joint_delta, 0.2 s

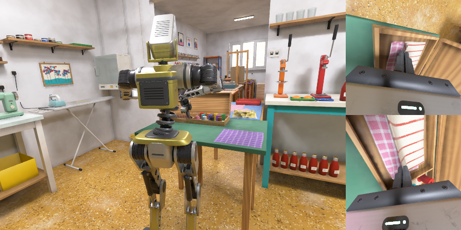R joints 76 10 -100 77 -130 73 1, 553 -28 46, 47 -11 -88, 85 -20 48, 2. L joints 65 34 -80 79 54 -58 -53, 597 164 45, 47 -11 -88, 85 -20 48, 2. Torso joints 425. Base. Camera -854 -284 399, 94 26 -23, 26 -97 -5

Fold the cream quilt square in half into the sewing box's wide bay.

R491501495509494501512499 L488510497516490504511499 B500500500
